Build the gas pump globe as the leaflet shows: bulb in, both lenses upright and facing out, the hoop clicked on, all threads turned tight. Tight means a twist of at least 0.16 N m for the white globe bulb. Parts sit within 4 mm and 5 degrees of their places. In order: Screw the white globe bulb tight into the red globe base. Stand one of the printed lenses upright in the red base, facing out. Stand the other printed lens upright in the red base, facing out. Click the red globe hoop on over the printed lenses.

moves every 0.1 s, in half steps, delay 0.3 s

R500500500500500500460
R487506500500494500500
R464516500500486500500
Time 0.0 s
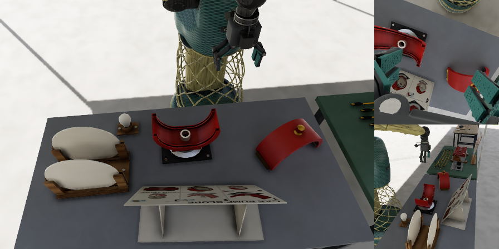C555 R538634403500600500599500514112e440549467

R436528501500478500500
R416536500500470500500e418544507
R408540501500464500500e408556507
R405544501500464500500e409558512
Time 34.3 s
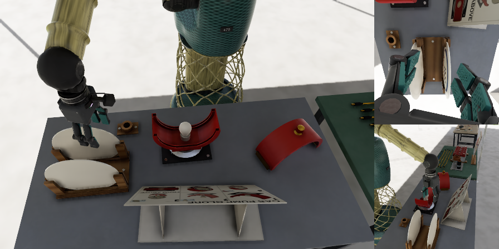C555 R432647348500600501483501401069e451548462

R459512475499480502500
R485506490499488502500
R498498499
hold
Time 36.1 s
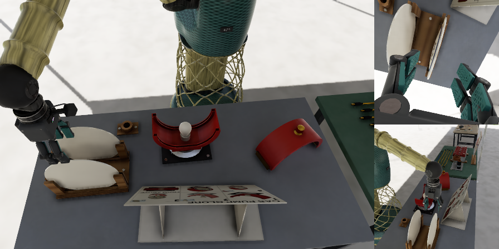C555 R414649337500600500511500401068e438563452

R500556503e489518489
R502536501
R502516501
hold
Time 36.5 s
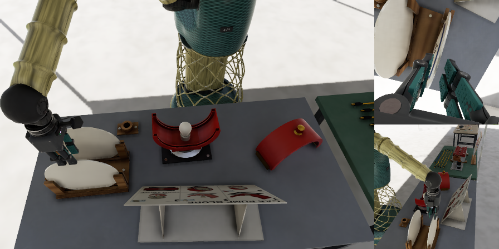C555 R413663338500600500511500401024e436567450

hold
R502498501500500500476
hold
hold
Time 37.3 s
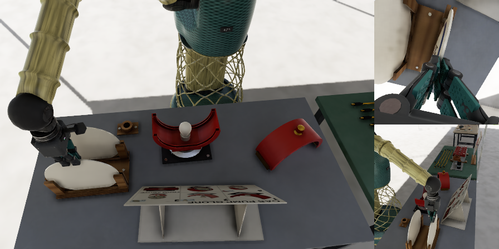C555 R413668338500600500510500401004e435568449

hold
R502470501
R502438501
R502404501500498500500
R503388502500494500500
R503382502500484500500e501476521
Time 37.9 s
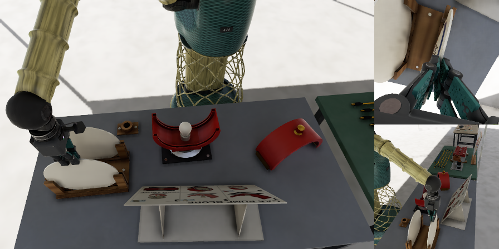C555 R412665338500600500510500401004e435568449

R503388502500474500500e497480520
R508412506500468500500e496484518
R518436506499464502500e496486518
R524458509499462502500
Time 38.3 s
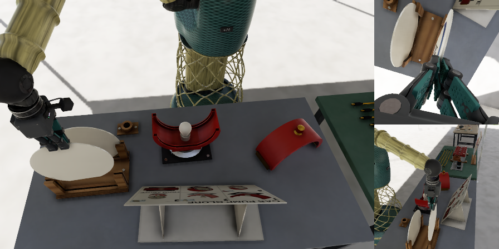C555 R413642338500600500518500402004e437562454

R527470511500462500500
R527478514500462500500
R529484512500462500500
R529488512500462500500
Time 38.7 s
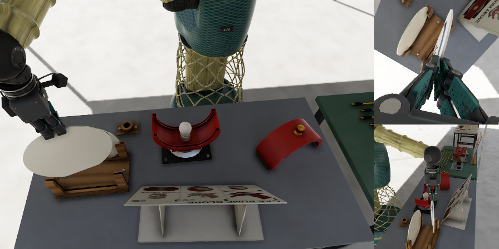C555 R416630339500600500544500410004e436559458

R530490513500462500500
R530494513500462500500
R530496513501462498500
R530496513501462498500e484498513
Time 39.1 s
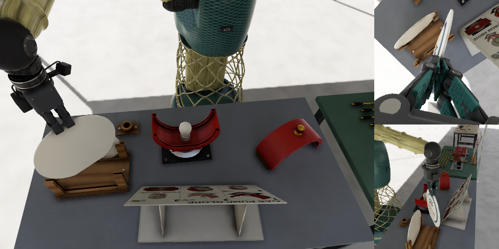C555 R422627342500600500568500426004e435556461

R530496513500462500500e483498515
R530496513500462500500
R530498513500462500500
R530496513500462500500
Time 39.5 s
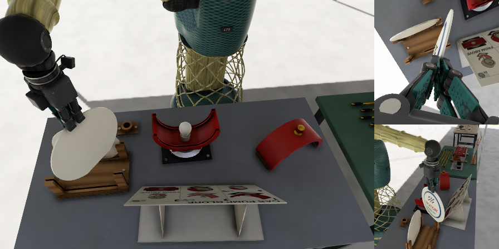C555 R428627344500600500586500449004e433555464

R530496513500462500500
R530496513500462500500
R530498513500462500500
R530498513498462499500e483504509
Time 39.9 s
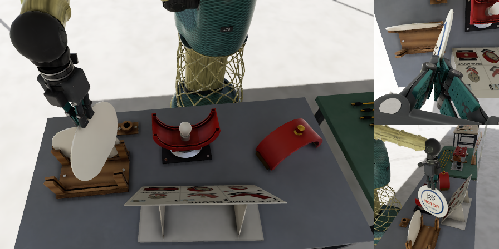C555 R435627347500600500597500475004e430554467

R530498513500462500500e483506509
R530496513500462500500
R530496513501462498500
R530496513501464498500
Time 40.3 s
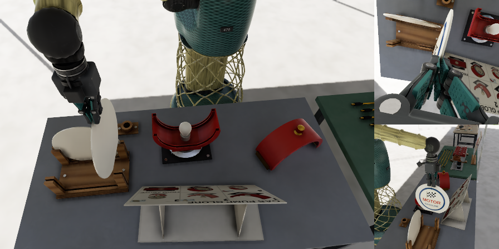C555 R441627350500600500600500504004e428554469

R530496513500462500500
R530498513500462500500
R532498515500462500500
R532498515500462500500
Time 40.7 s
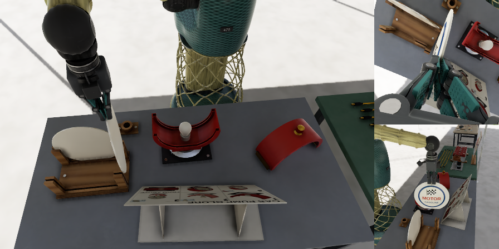C555 R447627352500600500595500531004e426555470

R530498513498462499500e485508503
R533496513498462499500e483508502
R533498516500462500500e489506501
R536498516500462500500
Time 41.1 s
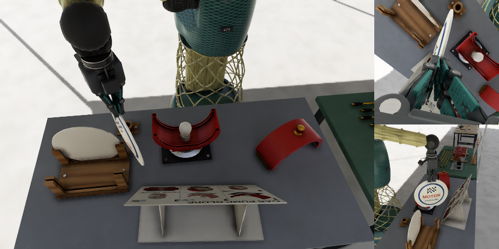C555 R453627355500600500582500557004e424555471

R540498517500462500500
R540496517500462500500
R544496519500462500500
R548498523500462500500
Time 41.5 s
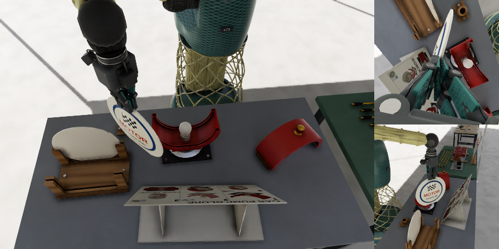C555 R461627358500600500562500578004e421557472

R557498525500462500500e496504499
R571498530500462500500
R581498536501462498500
R593500540500462497500
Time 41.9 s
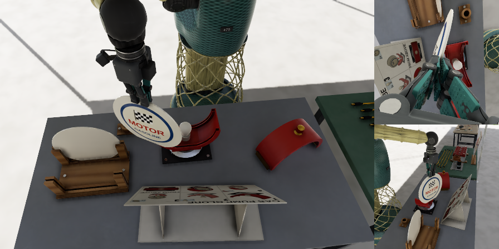C555 R470627362500600500537500593004e421557472

R596508543498464499500
R586536537500466500500e515502484
R566562526500470500500e507514475
R536568516501480498500e500518477
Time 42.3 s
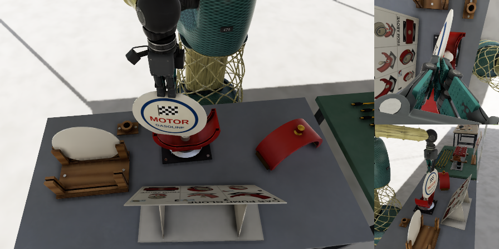C555 R488627370501600499509501600004e423556472

R512556507501490498500e495516483
R503530502500496500500e495510491
hold
hold
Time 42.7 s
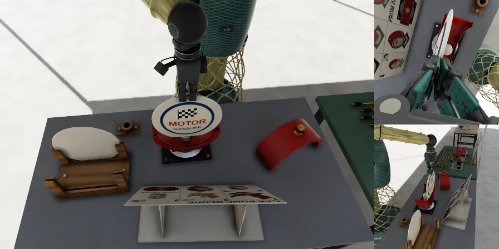C555 R500639375501600500491500600004e426557468

hold
hold
hold
R500498500
R499498502
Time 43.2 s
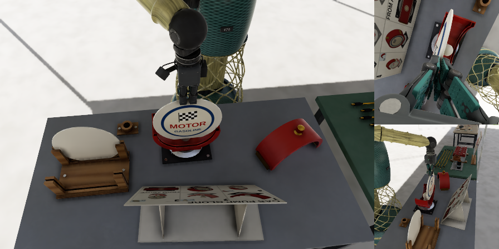C555 R500642375500600500490501599004e425558466

hold
R500498500
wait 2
R500518503
R500538503497500500500
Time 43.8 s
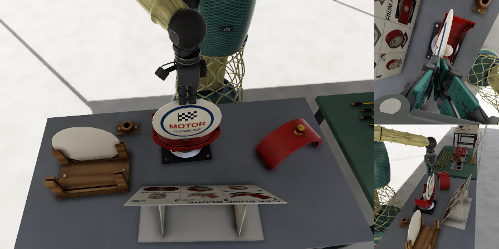C555 R500642375500600500490500599004e425558466

R500548500
R500546500
R502540501
R502532501
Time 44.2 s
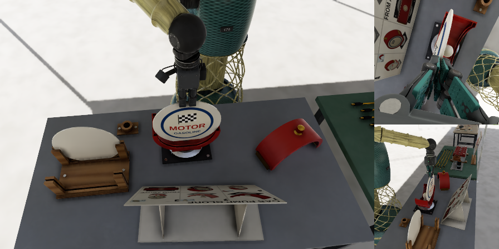C555 R500646375500600499490501599004e425559466

R500524500
R500516500e494510495
hold
R502500501498500499500
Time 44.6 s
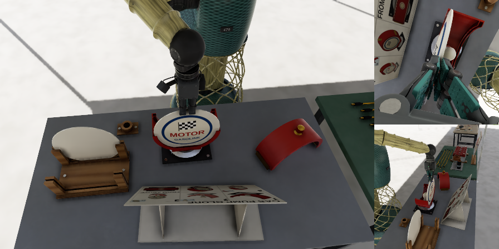C555 R500656375500600499490501599004e425561463

hold
hold
R500502500500500500516
hold
